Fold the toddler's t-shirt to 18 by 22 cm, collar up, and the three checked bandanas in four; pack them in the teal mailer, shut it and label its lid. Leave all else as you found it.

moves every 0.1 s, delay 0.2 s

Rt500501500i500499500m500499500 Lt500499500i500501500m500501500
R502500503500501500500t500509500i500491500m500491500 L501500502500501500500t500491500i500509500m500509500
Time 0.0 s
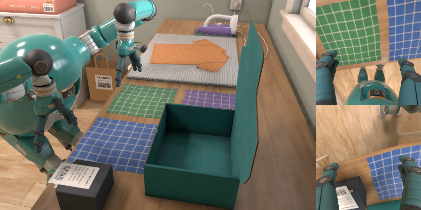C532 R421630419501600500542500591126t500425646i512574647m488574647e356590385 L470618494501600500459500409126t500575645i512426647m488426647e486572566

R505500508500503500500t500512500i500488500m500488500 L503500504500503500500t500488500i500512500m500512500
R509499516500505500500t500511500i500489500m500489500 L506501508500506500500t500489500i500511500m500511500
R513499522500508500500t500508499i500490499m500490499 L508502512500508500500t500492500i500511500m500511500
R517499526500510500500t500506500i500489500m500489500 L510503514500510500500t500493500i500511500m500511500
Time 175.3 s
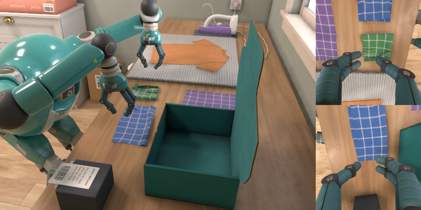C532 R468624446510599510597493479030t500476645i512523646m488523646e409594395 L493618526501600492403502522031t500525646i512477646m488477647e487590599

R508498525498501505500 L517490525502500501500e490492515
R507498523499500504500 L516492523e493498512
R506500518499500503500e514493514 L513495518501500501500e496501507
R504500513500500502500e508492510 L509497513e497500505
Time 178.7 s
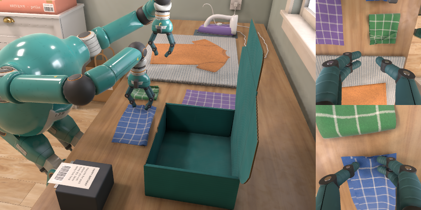C532 R481651495503600500597497478035t500473645i512525646m488526646e440599431 L503613540499600494403500522031t500525646i512477646m488477647e482588607

Rt500504500i500495500m500496500
Rt500504500i500495500m500496500
Rt500504500i500495500m500496500
Rt500504500i500495500m500496500
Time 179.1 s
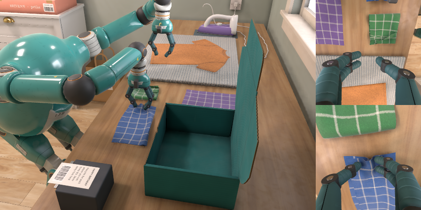C532 R481651495503600500597497478026t500477645i512519647m488521646e440599431 L503613540499600494403500522031t500525646i512477646m488477647e482588607

Rt500504500i500495500m500496500
Rt500504500i500495500m500496500
Rt500504500i500495500m500496500
Rt500504500i500495500m500496500
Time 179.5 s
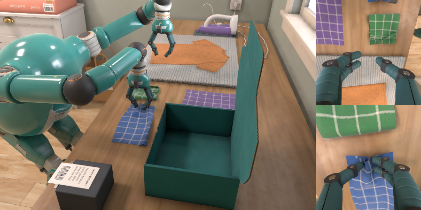C532 R481651495503600500597497478016t500482645i512514647m488517646e440599431 L503613540499600494403500522031t500525646i512477646m488477647e482588607

Rt500504500i500495500m500496500
Rt500504501i500495500m500496501
Rt500504501i500495500m500496501
Rt500504500i500494500m500495500
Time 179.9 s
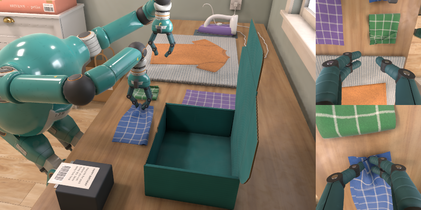C532 R481651495503600500597497478007t500486645i512509647m488513647e440599431 L503613540499600494403500522031t500525646i512477646m488477647e482588607

Rt500505500i500494500m500494500
Rt500506500i500494500m500494500
Rt500501499m500494499
Rt500500499m500492499
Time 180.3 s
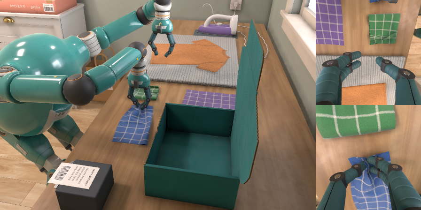C532 R481650495503600500597497478001t500489646i512505648m488508648e440599431 L503613540499600494403500522031t500525646i512477646m488477647e482588607

Rt500509497i500492497m500493497
Rt500521490i500484491m500485492
Rt500531483i500477486m500478487
Rt500531480i500475485m500476486
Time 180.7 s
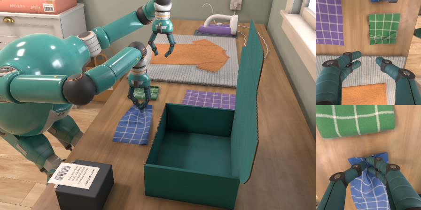C532 R481650495503600500597497478000t500490646i512502647m488505647e440599431 L503613540499600494403500522031t500525646i512477646m488477647e482588607

hold
Ri500476485
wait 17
R500498499
R500495498501500500500
R500491497503500499500
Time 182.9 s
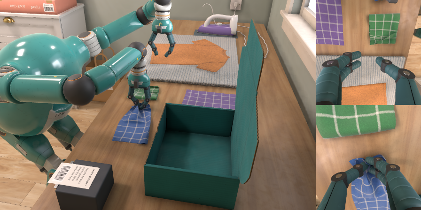C532 R481650494503600500597497478000t500492645i512502647m488504647e440599431 L503613540499600494403500522031t500525646i512477646m488477647e482588607

R500489496503500499500
R500487495504500499500
R499486493506500499500
R499487492506500499500
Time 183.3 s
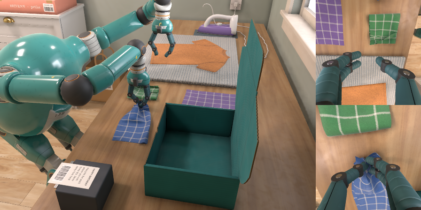C532 R481646493504600504597497478000t500492645i512502647m488504647e439598427 L503613540499600494403500522031t500525646i512477646m488477647e482588607

R499490492506500499500
R500492494505500499500
R500495495503500499500
R500497497502500500500
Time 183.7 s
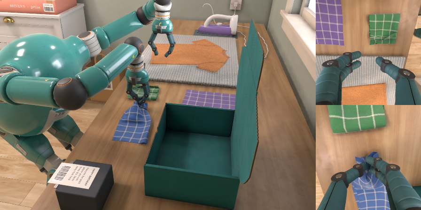C532 R480641490506599513597497478000t500492645i512502647m488504647e435598421 L503613540499600494403500522031t500525646i512477646m488477647e482588607

hold
hold
hold
hold
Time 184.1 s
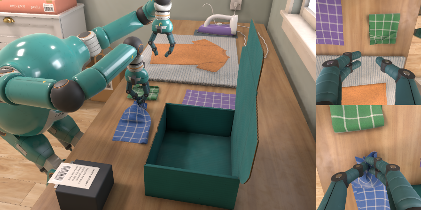C532 R480640489506599515597497478000t500492645i512502647m488504647e435599420 L503613540499600494403500522031t500525646i512477646m488477647e482588607

R500497497501500499500
R499493494503500499500
R499489490506500499500
R499486486508500498500e486497481
R498486483509500498500e483501477
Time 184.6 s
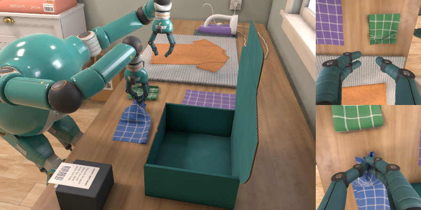C532 R480638487507598519597497478000t500492645i512502647m488504647e433599417 L503613540499600494403500522031t500525646i512477646m488477647e482588607

R498488480510500498500e482504477
R498491478511500498500e480510475
R498491477512500497500e477512474
R497496476512500498500e476514475
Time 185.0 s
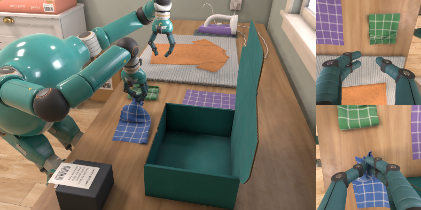C532 R479632479511593534597497477000t500492645i512501647m488504647e424600406 L503613540499600494403500522031t500525646i512477646m488477647e482588607

R498496475512500497500
R497502475512500498500
R497504477511500498500
R498507479510500498500
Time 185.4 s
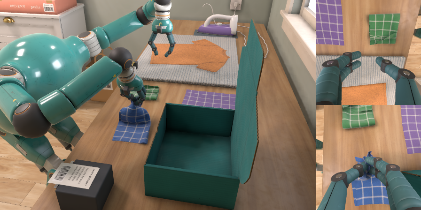C532 R478631469514585550597498477000t500492645i512501646m488504647e414606396 L503613540499600494403500522031t500525646i512477646m488477647e482588607

R498509481510501498500
R499509485508501498500
R499507489505500499500
R500504495
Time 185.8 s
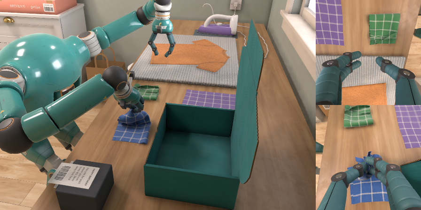C532 R478634461517577562597498476000t500492645i512501646m488504647e405613390 L503613540499600494403500522031t500525646i512477646m488477647e482588607

hold
hold
hold
R499502498501500499500
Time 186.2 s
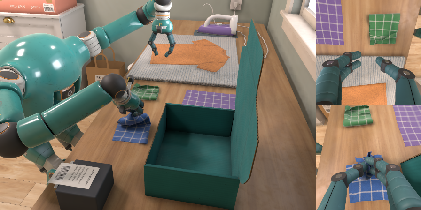C532 R478635460517576563597498476000t500492645i512501646m488504647e404614390 L503613540499600494403500522031t500525646i512477646m488477647e482588607

R499504495503500499500
R499507492504500499500
R499509490505500499500
R498510489506500499500
R498511489506500499500
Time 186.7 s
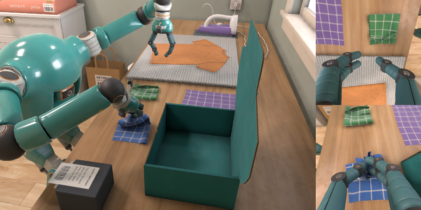C532 R477637457518573566597498476000t500492645i512501646m488504647e400617388 L503613540499600494403500522031t500525646i512477646m488477647e482588607

R498512489506500499500
R499512490505500499500
R499512491504500499500
R498511492504500499500
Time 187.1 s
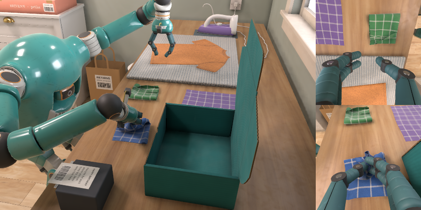C532 R476642453519566573597498476000t500492645i512501646m488504647e396621386 L503613540499600494403500522031t500525646i512477646m488477647e482588607

R498508493503500499500
R499506495e495500498
R500503498501500500500
hold
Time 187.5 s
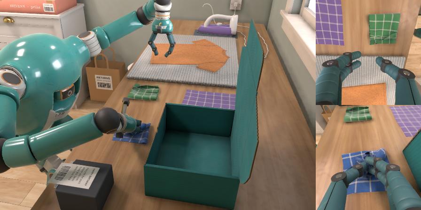C532 R476646449520562576597498476000t500492645i512501646m488504647e393624386 L503613540499600494403500522031t500525646i512477646m488477647e482588607

hold
hold
R500496503499500500500
R501492507497500501500
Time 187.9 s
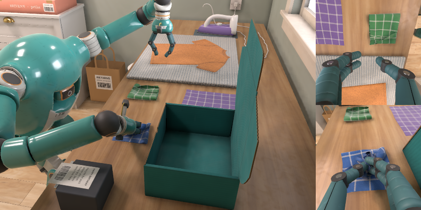C532 R476646449520561576597498476000t500492645i512501646m488504647e393624386 L503613540499600494403500522031t500525646i512477646m488477647e482588607

R502487511495500501500
R502484515493500501500
R502482519493500502500
R503482521492500502500
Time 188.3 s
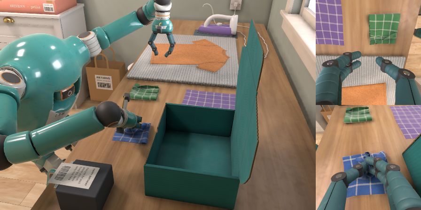C532 R476641453519567572597498476000t500492645i512501646m488504647e396620387 L503613540499600494403500522031t500525646i512477646m488477647e482588607

R504483522491500502500
R503484524491500502500
R503486525491500502500
R503488525491500502500
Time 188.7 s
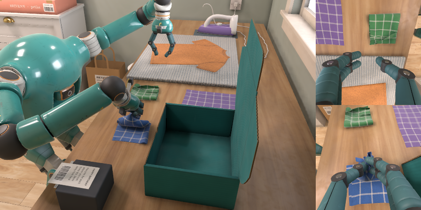C532 R478634463517576563597498476000t500492645i512501646m488504647e406613391 L503613540499600494403500522031t500525646i512477646m488477647e482588607

R503493527491500502500
R503498527492500502500e523485518
R503502527492500502500e521486518
R504503528493500501500
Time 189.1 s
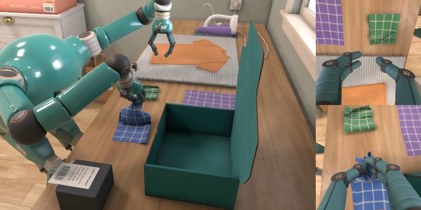C532 R479631474514584552597498477000t500492645i512501646m488504647e416607398 L503613540499600494403500522031t500525646i512477646m488477647e482588607

R504505528493500501500
R503506526494500501500
R502509525495500501500
R502513524496500501500
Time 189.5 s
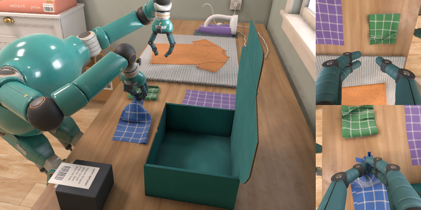C532 R480633486513590542597497477000t500492645i512501646m488504647e426603407 L503613540499600494403500522031t500525646i512477646m488477647e482588607

R503516522496500501500
R502518521496500501500
R501520519494500501500
R501522516492500502500
